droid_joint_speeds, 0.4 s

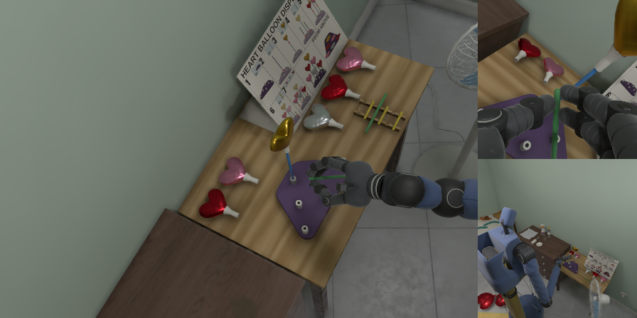R joints -5 26 -19 120 3 -53 81, 741 -232 227, 83 7 -55, 37 -80 47, 3, tips 0 -14 176, 15 12 178, -15 12 178. Torso joints 923. Base. Camera 434 237 1526, 35 -29 -89, -83 -54 -16

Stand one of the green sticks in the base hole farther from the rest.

[-0.10, -0.25, 0.02, -0.08, 0.25, 0.57, 0.13, 1.00, 0.000, 0.000, 0.000, 0.000, -0.002, 0.001, 0.000, 0.000, 0.000, 0.000, 0.000, 0.000, 0.000]
